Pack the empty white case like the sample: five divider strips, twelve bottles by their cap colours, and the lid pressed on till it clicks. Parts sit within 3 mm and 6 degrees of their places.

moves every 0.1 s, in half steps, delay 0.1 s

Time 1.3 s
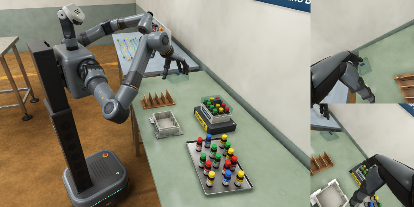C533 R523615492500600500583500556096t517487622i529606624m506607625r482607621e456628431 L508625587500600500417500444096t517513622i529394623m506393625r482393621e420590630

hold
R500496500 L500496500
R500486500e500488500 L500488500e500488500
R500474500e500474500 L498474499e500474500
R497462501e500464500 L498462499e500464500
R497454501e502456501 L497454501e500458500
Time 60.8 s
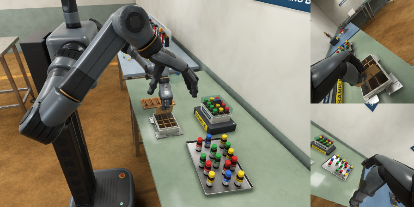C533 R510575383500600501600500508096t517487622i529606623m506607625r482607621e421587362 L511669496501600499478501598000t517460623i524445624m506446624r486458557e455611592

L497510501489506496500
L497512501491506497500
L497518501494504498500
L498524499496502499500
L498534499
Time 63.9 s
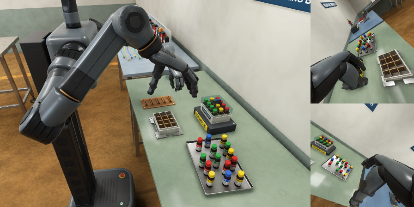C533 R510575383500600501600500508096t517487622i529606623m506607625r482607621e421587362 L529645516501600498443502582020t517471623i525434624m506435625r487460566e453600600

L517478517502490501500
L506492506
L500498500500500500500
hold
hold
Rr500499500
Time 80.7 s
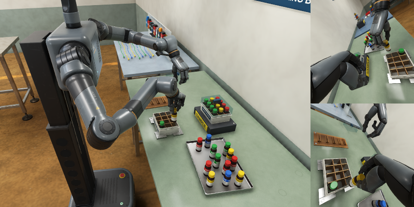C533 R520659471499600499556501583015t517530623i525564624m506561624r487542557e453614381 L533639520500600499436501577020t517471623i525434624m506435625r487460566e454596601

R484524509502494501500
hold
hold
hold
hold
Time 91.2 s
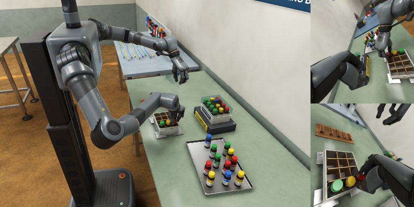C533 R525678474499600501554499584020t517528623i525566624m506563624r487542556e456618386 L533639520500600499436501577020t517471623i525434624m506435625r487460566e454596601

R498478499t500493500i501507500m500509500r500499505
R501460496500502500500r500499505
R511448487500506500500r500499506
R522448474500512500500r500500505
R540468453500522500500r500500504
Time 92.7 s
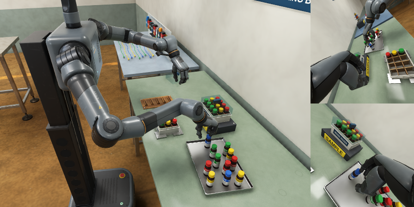C533 R561671432499600501594500534036t516520623i526573624m506573624r487540566e459614385 L533639520500600499436501577020t517471623i525434624m506435625r487460566e454596601

R538506458499520497500
R518502479499510497500
R505498493
hold
hold
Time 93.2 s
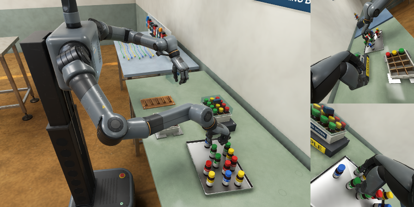C533 R567672424500600500598500522036t516520623i526573624m506573624r487540566e461614386 L533639520500600499436501577020t517471623i525434624m506435625r487460566e454596601

hold
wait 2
R498508499t500504500i500496500m500495500
R497516501
R497520501t500504500i500496500m500495500
R500520500t500503500i500496500m500495500
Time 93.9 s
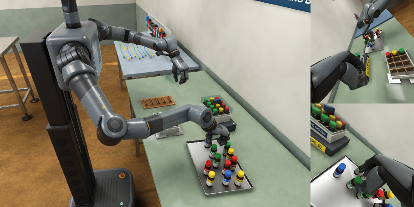C533 R567674424500600500598500522029t517524623i526570624m506569624r487540566e460615387 L533639520500600499436501577020t517471623i525434624m506435625r487460566e454596601

R500518500t500503500i500496500m500495500
R499516502t500503500i500496500m500495500
R500510500t500503500i500496500m500495500
R500506500t500503500i500496500m500495500
Rt500499500i500496500m500501500
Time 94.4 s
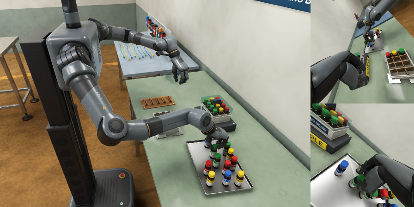C533 R567678424500600500597500522019t517527623i525563624m506561625r487540566e461616388 L533639520500600499436501577020t517471623i525434624m506435625r487460566e454596601

Rt501500500i500501500m500499500
Rt501506499i500499500m500496499
Rt501512498i500497499m500494498r500500497
Rt500509498m500496498
Rt500509498i500496499m500495498r500500497
Rt500510498i500495499r500500497
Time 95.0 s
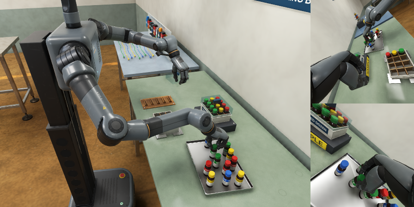C533 R567678424500600500597500522017t517528623i525563624m506561625r487540564e460616388 L533639520500600499436501577020t517471623i525434624m506435625r487460566e454596601

hold
Rr500500497
R500496500r500500497
R500476500
R497450501r500501498
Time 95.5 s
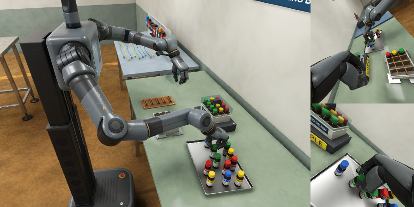C533 R567678424500600500597500522016t517529624i525562625m506561625r487541559e460616387 L533639520500600499436501577020t517471623i525434624m506435625r487460566e454596601

R485428512500496500500
R468422525500490500500t501510497i500495498m500494497r500501499e492466468
R447436541499482502500t501512497m500493497r500501499e484470467
R431456556499476502500t501513496i500494498m500492497r500501499e480482474
R426470565499472502500t501514496r500501499
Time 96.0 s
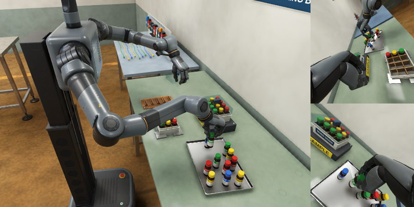C533 R559661431500600500595500531016t517529623i525562624m506561625r487542557e457609380 L533639520500600499436501577020t517471623i525434624m506435625r487460566e454596601

R424474565499472502500
R424474566502472501500
R424476566502472501500
R424476566499472502500
R422476566499472502500
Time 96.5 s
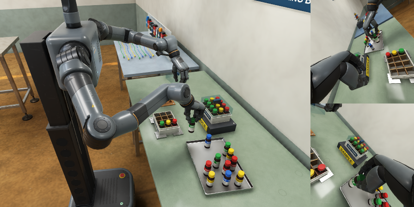C533 R541654448500600500585500553016t517529623i525562624m506561625r486543556e453608376 L533639520500600499436500577020t517471623i525434624m506435625r487460566e454596601

R424474565501474503500
R424474565501474503500
R424474565500472500500
R424478565500472500500
R426490565501472503500
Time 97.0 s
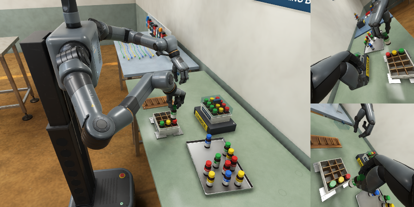C533 R518647468500600500567501574016t517529623i525562624m506561625r486543556e453608377 L533639520500600499436500577020t517471623i525434624m506435625r487460566e454596601

R432508561501474503500
R456544542502484501500
R480576521502494501500t501511497m500493497
R494578506t501510497i500496498m500494497
R498558499t501511497i500495499m500493497
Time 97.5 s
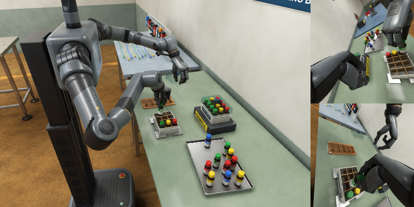C533 R506657480498600500555501584016t517529623i525562624m506561625r486543556e451615381 L533639520500600499436501577020t517471623i525434624m506435625r487460566e454596601

R501530498500500500500t501513496i500494498
Rt500509498i500496499m500495498
hold
hold
hold
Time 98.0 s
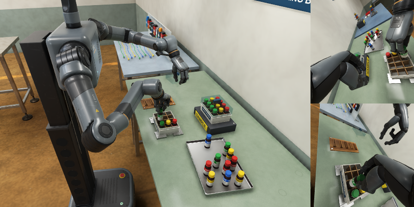C533 R506663479498600500555501584016t517528623i525562624m506561625r486543556e450616381 L533639520500600499436501577020t517471623i525434624m506435625r487460566e454596601

hold
hold
R497508501499500497500
R497518503499500496500
R497526501
R500532500
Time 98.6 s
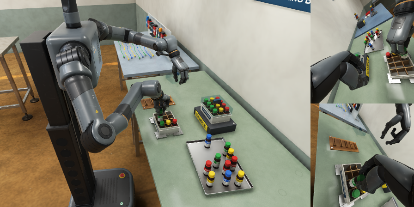C533 R506666480500600500555500584016t517528623i525562624m506561625r486543556e449618382 L533639520500600499436501577020t517471623i525434624m506435625r487460566e454596601

R500542500
R500548500501500498500
R500544500
R500532500
R500514500
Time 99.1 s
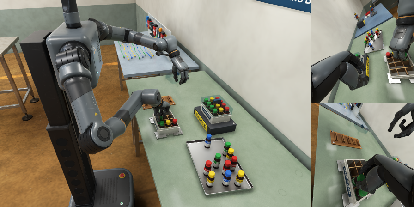C533 R506677480501600500555500584016t517528623i525562624m506561625r486543556e447621383 L533639520500600499436501577020t517471623i525434624m506435625r487460566e454596601

R500504500
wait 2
R500500500t501507498i500497499m500496498
R500502500t500503500i500499500m500499500
Rt500499500i500501500m500501500
R498502499t500499500i500501500m500501500
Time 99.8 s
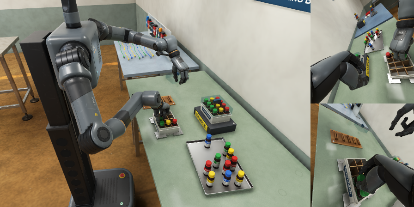C533 R506678480501600500555500584018t517527624i525563624m506561625r486543556e446622384 L533639520500600499436501577020t517471623i525434624m506435625r487460566e454596601

Rt500498500i500502500m500502500
R500494500t500498500i500503500m500502500
R500478500t500495500i501506500m500507500r500499502
R501460498t500494500i501508500m500510500r500499505
R512446489500504500500t500496500r500498506
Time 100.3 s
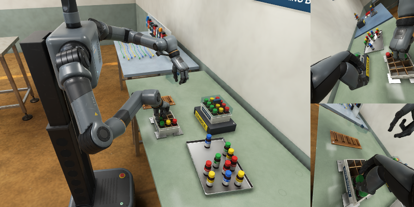C533 R506674479501600500555500584030t516522624i526570624m506569625r487542559e447620383 L533639520500600499436501577020t517471623i525434624m506435625r487460566e454596601

R527446478500508500500r500498506
R551468458499516502500r500499505
R572490445499524502500
R583502438500528500500r500500502
R584506436500528500500
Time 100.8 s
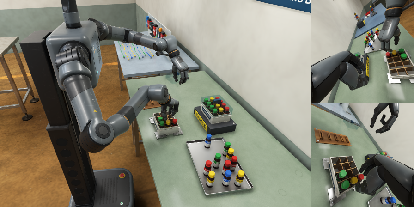C533 R518667469500600500566500575036t516520624i526573624m506573625r487540566e449616380 L533639520500600499436501577020t517471623i525434624m506435625r487460566e454596601

R582508436500526500500r500500501
R581506437500526500500
R581506437500526500500
R581506437501526498500
R583506438501528498500
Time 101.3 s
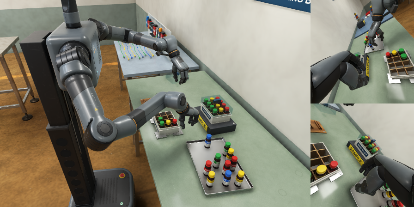C533 R543669450500600500584500554036t516520624i526573624m506573625r487540567e453614381 L533639520500600499436501577020t517471623i525434624m506435625r487460566e454596601

R583508440500528500500
R581508437498528499500
R581506437498526499500
R581506437500526500500
R583506438501526498500
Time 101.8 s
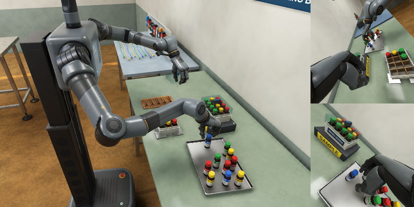C533 R565671432499600500595501531036t516520624i526573624m506573625r487540567e462614387 L533639520500600499436501577020t517471623i525434624m506435625r487460566e454596601

R583506438499526497500
R578504441498526499500
R563504452500522500500
R545504467501516498500
R523502483499508497500
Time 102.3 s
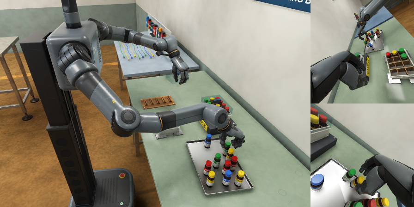C533 R582672418499600501599501511036t516520624i526573624m506573625r487540567e471613395 L533639520500600499436500577020t517471623i525434624m506435625r487460566e454596601

hold
R500498500
hold
hold
hold
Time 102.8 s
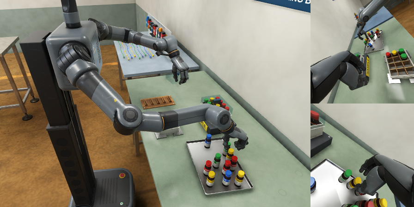C533 R584672417500600500600500509036t516520624i526573624m506573625r487540567e473612397 L533639520500600499436501577020t517471623i525434624m506435625r487460566e454596601

hold
hold
R501506498t500505500i500496500m500494499
R501514498
R500520500t500505500i500496500m500494500
R500520500t500504500i500496500m500495500
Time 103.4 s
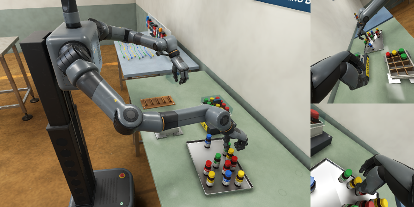C533 R584673417500600500600500509029t516524624i526570624m506569624r487540567e473613397 L533639520500600499436501577020t517471623i525434624m506435625r487460566e454596601

R500518500t500504500i500496500m500495500
R500514500t500504500i500496500m500495500
R500510500t500505500i500496500m500495500e503498499
R500506500t500499500i500496500m500501500
Rt500499500i500496500m500501500
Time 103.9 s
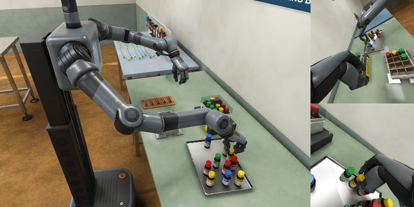C533 R584678417500600500600500509018t516528624i525564625m506562625r487540567e474613398 L533639520500600499436501577020t517471623i525434624m506435625r487460566e454597601

R498504499t501506499i500499500m500497499
Rt501513497i500498499m500494498r500500497
Rt501512497
Rt501512497i500496499m500494498r500500497
Ri500495499r500500497
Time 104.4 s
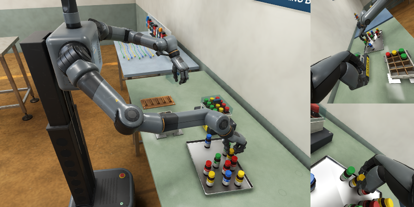C533 R584678417500600500600500509016t517530624i525564625m506562625r487540564e474613398 L533639520500600499436501577020t517471623i525434624m506435625r487460566e454596601

Rm500493498r500500497
Ri500495498r500500497
Rt501512496m500493497r500500497
R500496500t501513496
R500472500r500501498
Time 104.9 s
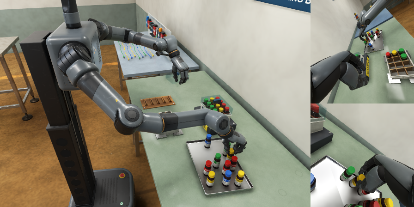C533 R584678417500600500600500509016t517530623i525563624m506562625r487540559e474613398 L533639520500600499436501577020t517471623i525434624m506435625r487460566e454596601

R500442500r500501498
R496414501i500495499
R490400505500498500500t501514496i500494499m500492497r500501499
R468408525499488502500t501515495m500491496
R448428545499480502500r500501499
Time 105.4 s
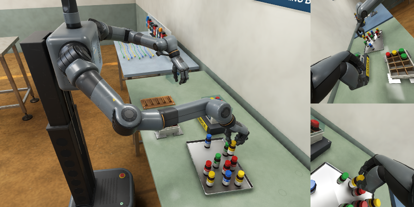C533 R584662417500600500600500510016t517530623i525563624m506562625r487542557e472609393 L533639520500600499436500577020t517471623i525434624m506435625r487460566e454596601

R430456560500474500500t501515496
R420476570500472500500e466494465
R417486573499470502500
R417488575501468503500
R417490575501468503500
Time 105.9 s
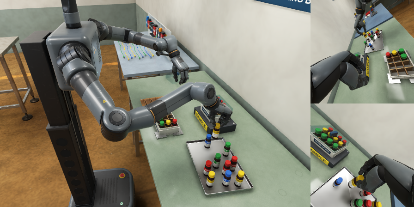C533 R564649436500600499594500535015t517530623i525562624m506562625r486542556e463607382 L533639520500600499436501577020t517471623i525434624m506435625r487460566e454596601

R417490575502470501500
R417490575500470500500
R417490573499470502500
R417490573501468503500
R418488575501468503500
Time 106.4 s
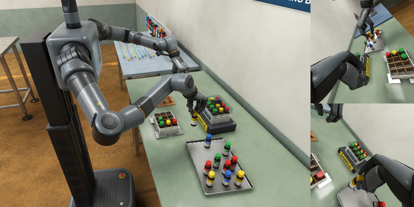C533 R544647454500600499582500558015t517530623i525562624m506562625r486542556e459607380 L533639520500600499436500577020t517471623i525434624m506435625r487460566e454596601

R419488573500470500500
R419490573500470500500
R420498571501470503500
R426514567501472503500
R449550548502480501500
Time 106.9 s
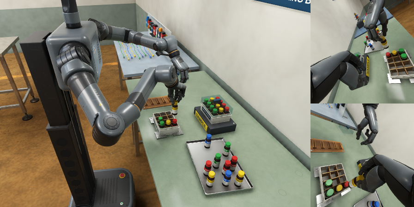C533 R520645476499600500560501580015t517530623i525562624m506562625r486542556e460610382 L533639520500600499436500577020t517471623i525434624m506435625r487460566e454596601

R474580527500490500500
R490582509
R497562501
R501534498
hold
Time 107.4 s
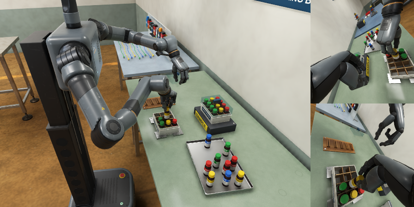C533 R514663481499600499554501584015t517530623i525563624m506562625r486542556e456617385 L533639520500600499436500577020t517471623i525434624m506435625r487460566e454596601

hold
hold
hold
R500500500
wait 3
R496500499504500499500t500514496i500494498m500490496
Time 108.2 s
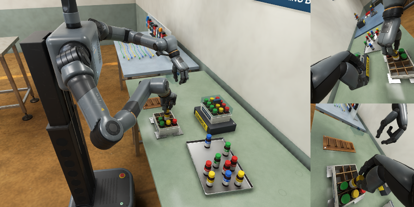C533 R515663482499600499554501584015t517531623i525563624m506562625r486542556e456617385 L533639520500600499436501577020t517471623i525434624m506435625r487460566e454596601

R494504498507500498500
R496516499
R498526499
R500540500
R502550501
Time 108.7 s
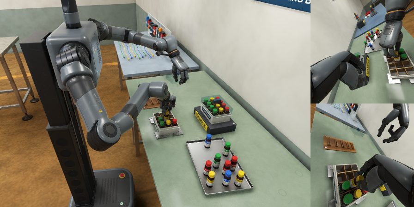C533 R514667481500600503554498584015t516530623i525562624m506562625r486542556e453618385 L533639520500600499436501577020t517471623i525434624m506435625r487460566e454596601

R502544501
R500532500
R500516500
hold
hold
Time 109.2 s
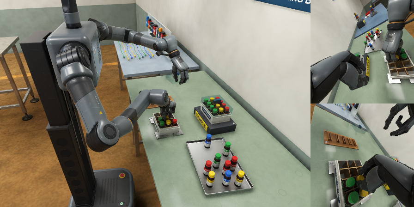C533 R514676481500600502554498584015t516530623i525562624m506562625r486542556e452622387 L533639520500600499436501577020t517471623i525434624m506435625r487460566e454596601

Rt500511497i500496499m500492497
R500502500t500504499i500499499m500497499
Rt500499500i500501500m500501500
R498502499t500499500i500501500m500501500
Rt500498500i500502500m500502500
R500494500t500498500i500503500m500502500
R501474498t500495500i501506500m500507499r500499502
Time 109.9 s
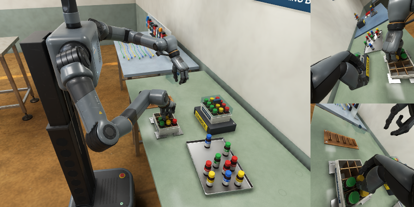C533 R514676481500600502554498584020t516528624i525564624m506565625r486542556e451622387 L533639520500600499436501577020t517471623i525434624m506435625r487460566e454596601

R504454489500502500500t501493500i501508500m500509499r500499505
R521458459500514500500m500507500r500499505
R539474427500524500500m500503500r500499506
R547492408499530502500r500499505
R552502402499532502500r500499504
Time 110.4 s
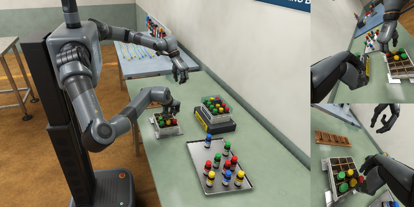C533 R521668468500600502566498575036t517521624i526573624m506573624r487540564e448615380 L533639520500600499436501577020t517471623i525434624m506435625r487460566e454596601

R552506402498532499500
R551506403498532499500r500500501
R552506402500532500500r500500501
R552506402500532500500
R550506401497532501500
